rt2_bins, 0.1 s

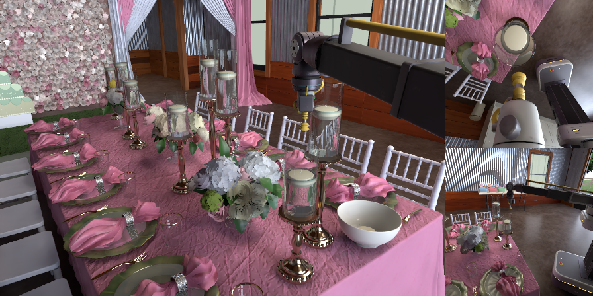R 799 381 462, 0 0 -100, 0 -100 0, 40. Camera -12 417 711, 92 19 -35, 19 -98 -4

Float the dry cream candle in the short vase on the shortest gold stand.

0 124 126 133 128 128 128 0
